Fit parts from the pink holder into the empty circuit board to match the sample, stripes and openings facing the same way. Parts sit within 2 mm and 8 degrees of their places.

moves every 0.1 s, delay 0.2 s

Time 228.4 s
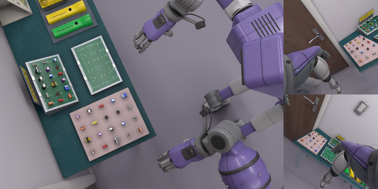C579 R512756347500600500412500453096t515488623i521606624m504606625r487607622e555749417 L529758255500600500589500546096t515512623i521394624m504394625r487393622e594725206

hold
Rm500498500
Ri498500500m500481499r500489501
Ri496500500m500456485r500458494
Ri495500500m502445462r502437467
Rm502460457r503450448
Ri498500500m502483470r502479458
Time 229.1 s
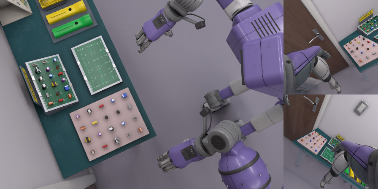C579 R512756347500600500412500453086t515488623i518605624m504571617r487576620e555749417 L529758255500600500589500546096t515512623i521394624m504394625r487393622e594725206

Rr501497480
Rm500499494r500499493
Rm500500495r500500495
B499499504
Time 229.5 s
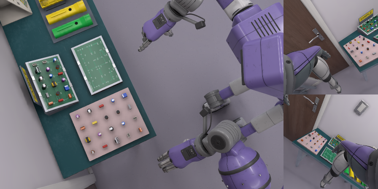C579 R512756347500600500412500453072t515488623i515605624m506543579r490540571e555749417 L529758255500600500589500546096t515512623i521394624m504394625r487393622e594725206

B496495515
B492490530
B489485545
B486482556
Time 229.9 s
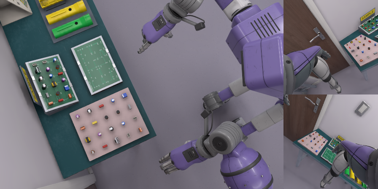C579 R511756344500600500413500451072t515488623i515605624m506543574r490540566e553749417 L531758253500600500587500549096t515512623i521394624m504394625r487393622e596725206

B484479566
B482476572
B482475575
B482476574
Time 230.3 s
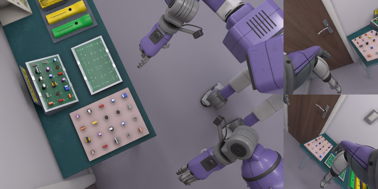C579 R510756333500600500423500436072t515488623i515606624m506543574r490540566e540749411 L545758246500600500578500563096t515512623i521394624m504394625r487393622e615725210

B483477570
B484479565
B487482554
B489486542
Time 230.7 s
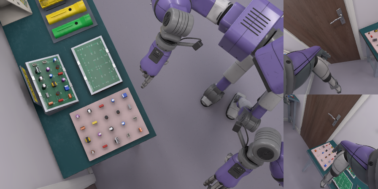C579 R511756318500600500438500421072t515488623i515606624m506543574r490540566e524749401 L564758241500600500562500578096t515512623i521394624m504394625r487393622e640725220

B493491529
B497496514
hold
hold
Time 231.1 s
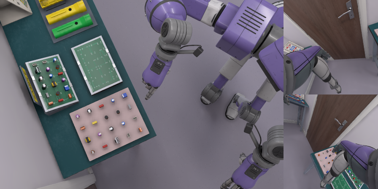C579 R513756311500600500447500415072t515488623i515606624m506543574r490540566e515749393 L573757240500600500553500585096t515512623i521394624m504394625r487393622e654725229

hold
hold
hold
R497503500498501501500t500502500i500499500
R492507499496503502500t500507502i500493502
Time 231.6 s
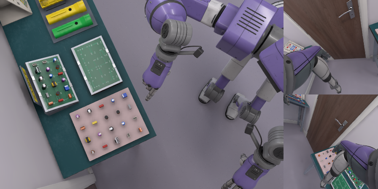C579 R513756310500600500447500415072t515488623i515606624m506543574r490540566e514749393 L574758239500600500553500585096t515512623i521394624m504394625r487393622e655725230

R483514497497506502500t500512501i500488501
R475521495499508501500t500515501i500485501
R470526495500509500500i500488500
R469526495500510501500t500510500i500489500
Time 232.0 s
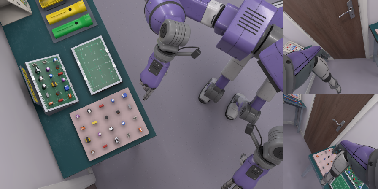C579 R509759310498600496444496417061t515495625i515598626m506543574r490540566e515754393 L574758239500600500553500585096t515512623i521394624m504394625r487393622e655725230

R469527494500511501500t500511500i500488500
R469527494500511500500t500511500i500488500
R468526494500510500500t500510500i500488500
R468526494500510501500t500509500i500493500
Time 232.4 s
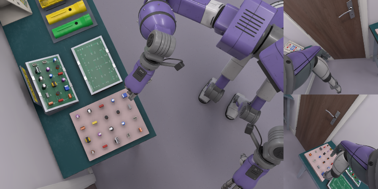C579 R496770307497600497433496426038t515510625i515581626m506543574r490540566e516758394 L574758239500600500553500585096t515512623i521394624m504394625r487393622e655725230

R468526494500510501500t500509500i500495500
R468526494500511501500t500502499i500494499
R468526494499511501500t501516495i502479494m500500498r500500498
R469526494499510501500t500503500i500499500m500501500r500500499
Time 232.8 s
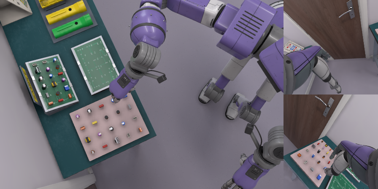C579 R483781305497600498423496437021t515522625i516571626m506543574r490540566e515755393 L574758239500600500553500585096t515512623i521394624m504394625r487393622e655725230

R469526494499510500500t501514497i501491497m500500499r500500499
R470525494500510500500t499495502i498510503m500500501r500500501
R475523495500508501500
R482521496499506501500m500500501
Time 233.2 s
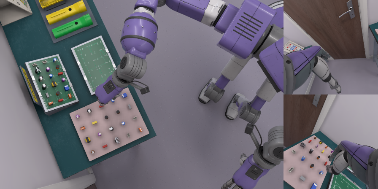C579 R470792303497600498414496449007t516531623i516561624m506544573r490540565e513745389 L574758239500600500553500585096t515512623i521394624m504394625r487393622e655725230

R489520498
R496518499500502500500i500501500
R500514499
R500509499
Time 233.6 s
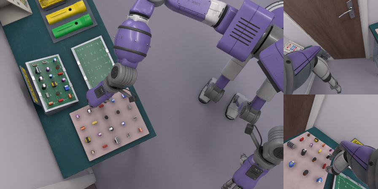C579 R462801301496600498410496457014t515526624i515567626m506544574r490540566e510735382 L574758239500600500553500585096t515512623i521394624m504394625r487393622e655725230

hold
hold
hold
hold
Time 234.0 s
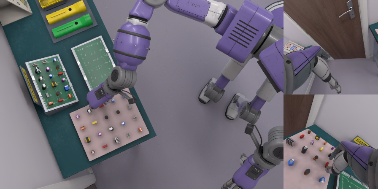C579 R461806301496600499409496458015t515526624i515567626m506544574r490540566e510734380 L574758239500600500553500585096t515512623i521394624m504394625r487393622e655725230

hold
R500504500
R501508500
R500510500
R500508500
R500505500
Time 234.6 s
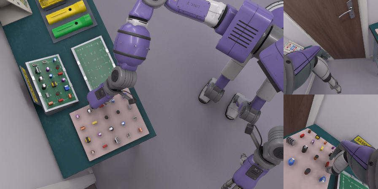C579 R462808301496600499409496458015t515526624i515567626m506544574r490540566e510735379 L574758239500600500553500585096t515512623i521394624m504394625r487393622e655725230

R500503500
hold
hold
hold
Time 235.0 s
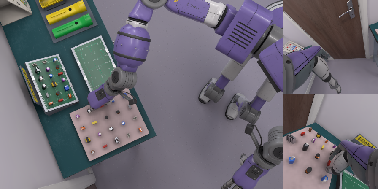C579 R462810301496600499409496458015t515526624i515567626m506544574r490540566e509735379 L574758239500600500553500585096t515512623i521394624m504394625r487393622e655725230

Rt500505500i500494500
hold
Rt500505500i500494500
Rt501504500i501494500
Rt500501499i500497499
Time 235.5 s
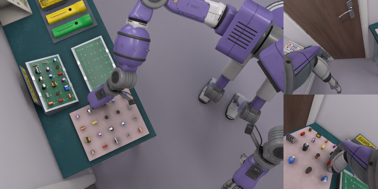C579 R461810301496600499409496458009t515530624i515563626m506544574r490540566e509735379 L574758239500600500553500585096t515512623i521394624m504394625r487393622e655725230

Rt501505498i501493497m500500498r500500499
Rt501507498i501493497m500500497r500500497
Rt501508498m500500497
Rm500500497r500500497
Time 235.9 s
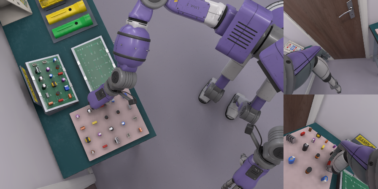C579 R461810301496600498409496458007t515530624i516560625m506544573r490540565e509735379 L574758239500600500553500585096t515512623i521394624m504394625r487393622e655725230

R500502500m500500497r500500497
R500499500m500500497
R501493500m500500497r500500497
R501484501
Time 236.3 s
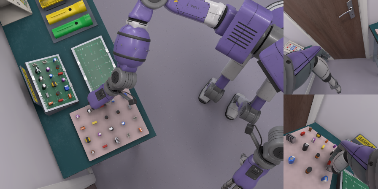C579 R461810301496600499409496458007t515531624i516560625m506544569r490540561e509735379 L574758239500600500553500585096t515512623i521394624m504394625r487393622e655725230

R500474504m500500497r500501498
R500474515
R503484531e513560539
R505496542500501500500m500500499r500501499e523586541
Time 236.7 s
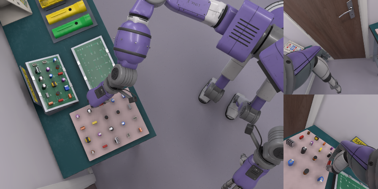C579 R462802302496600498409496458007t515531624i516560625m506544566r490541559e510735382 L574758239500600500553500585096t515512623i521394624m504394625r487393622e655725230

R506503549e530582532
R505506545e530557524
R502511528501501500500
R500512513
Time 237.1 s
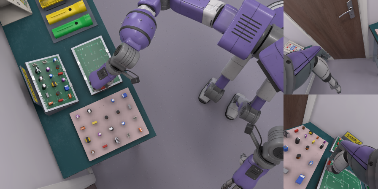C579 R464800319496600497409495459007t515531624i516560625m506544565r490542558e519764397 L574758239500600500553500585096t515512623i521394624m504394625r487393622e655725230

R500509504
R500506501
hold
R500502500
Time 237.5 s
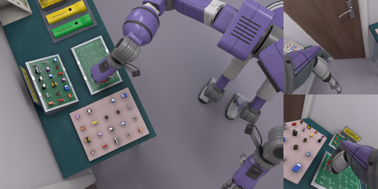C579 R464804325496600498409496459007t515531624i516560625m506544565r490542558e525772400 L574758239500600500553500585096t515512623i521394624m504394625r487393622e655725230

R500501500
hold
hold
R500502499
R500504499
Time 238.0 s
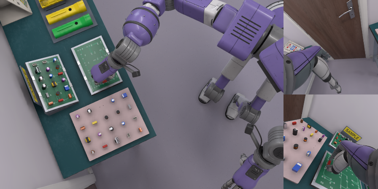C579 R464805325496600498409496459007t515531624i516560625m506544565r490542558e525773400 L574758239500600500553500585096t515512623i521394624m504394625r487393622e655725230

R500504499
hold
R500500500
hold
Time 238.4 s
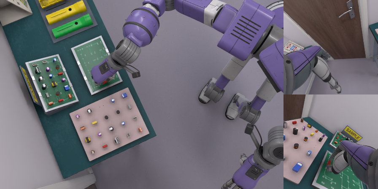C579 R464806324496600498409496459007t515531624i516560625m506544565r490542558e525773400 L574758239500600500553500585096t515512623i521394624m504394625r487393622e655725230

hold
hold
R500502500
R499503500
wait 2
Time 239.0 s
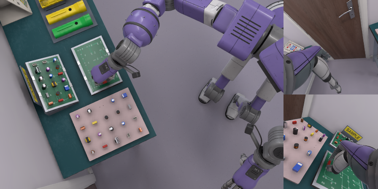C579 R464806324496600498409496459007t515531624i516560625m506544565r490542558e525773400 L574758239500600500553500585096t515512623i521394624m504394625r487393622e655725230

R500500500
R501500501
R501501501
R500503500
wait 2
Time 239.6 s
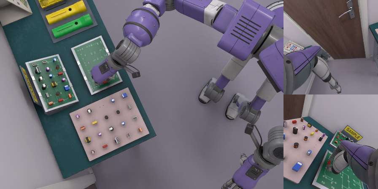C579 R464807325496600498409496459007t515531624i516560625m506544565r490542558e525773400 L574758239500600500553500585096t515512623i521394624m504394625r487393622e655725230

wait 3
Rt500504499i500497499
R500501500t500499500i500499500
Ri500501500
Rt500498500i500502500
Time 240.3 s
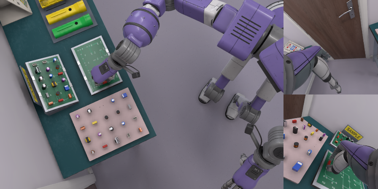C579 R464807324496600498409496459007t515531624i515561625m506544565r490542558e525773400 L574758239500600500553500585096t515512623i521394624m504394625r487393622e655725230

Rt500498500i500502500
R500499500i500502500
R500496500i499503500m500500502r500499502
R500491499m500498504r500499505
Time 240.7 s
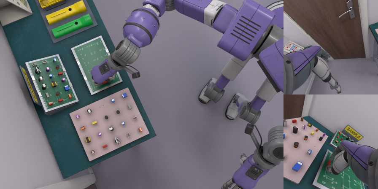C579 R464808324496600498409496459011t515528624i516563625m506544565r490542558e525773400 L574758239500600500553500585096t515512623i521394624m504394625r487393622e655725230

R501484498m500499507r500499506
R504480493i500501500r500499505
R511484477m500501504r500500503
R518492461500499500500m500500502r500500502
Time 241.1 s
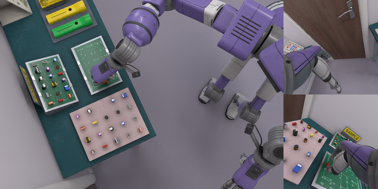C579 R464803324496600498409496459012t515527624i515566625m507543570r490541563e524772400 L574758239500600500553500585096t515512623i521394624m504394625r487393622e655725230

R521497454m500500502
R522498455
R520501459e479420466
R517506466
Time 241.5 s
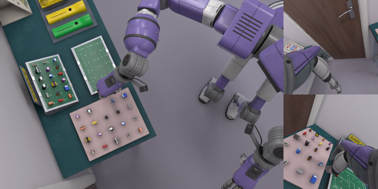C579 R472800308496600498409496458013t515527624i515567625m507543573r490540565e516759394 L574758239500600500553500585096t515512623i521394624m504394625r487393622e655725230

R514514474500499499500
R506518487499499500500
R502521496
R500516500
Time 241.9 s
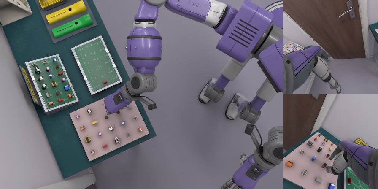C579 R478804295496600499409496458013t515527624i515567625m507543574r490540566e509732378 L574758239500600500553500585096t515512623i521394624m504394625r487393622e654725230

R500509500
R500505501
R500502500
hold
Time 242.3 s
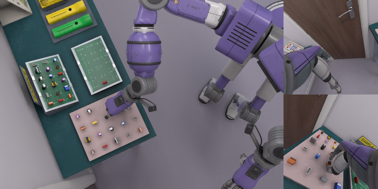C579 R478809295496600498409495458013t515527624i515567625m507543574r490540566e509733376 L574758239500600500553500585096t515512623i521394624m504394625r487393622e655725230

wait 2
Rt500504500i500495500
hold
Rt500504500i500495500
Rt500503500i501495500
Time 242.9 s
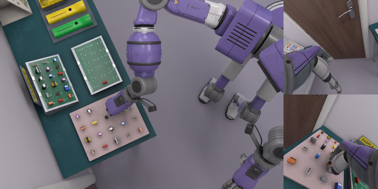C579 R478809295496600498409495458011t515528624i515566625m507543574r490540566e509733376 L574758239500600500553500585096t515512623i521394624m504394625r487393622e655725230

Rt500503500i501495500
Rt500503500i501495500
Rt500501500i500498500
Rt500503499i500496498
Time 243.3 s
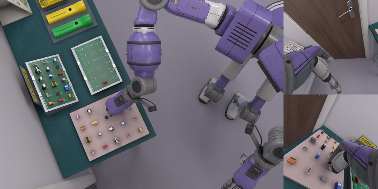C579 R478809295496600498409495458004t515533624i516559626m507543574r490540566e509733376 L574758239500600500553500585096t515512623i521394624m504394625r487393622e655725230

Rt501506498i501493497m500500497r500500497
hold
Rt501507498m500500497r500500497
R500501500m500500497r500500497
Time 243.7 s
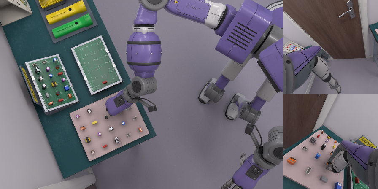C579 R478809295496600498409495458002t515533624i516557625m507543573r490540565e509733376 L574758239500600500553500585096t515512623i521394624m504394625r487393622e655725230

R500500500i501494498m500500497
R500497500m500500497r500500497
R500490500
R500481500m500500497r500501498
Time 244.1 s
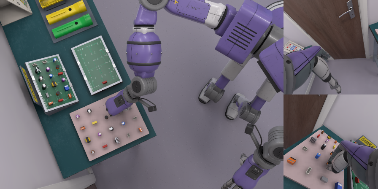C579 R478809295496600498409495458002t515534624i516557625m507543569r490540561e509733376 L574758239500600500553500585096t515512623i521394624m504394625r487393622e655725230

R500478500
R500483500
R500490500m500501499r500501499
hold
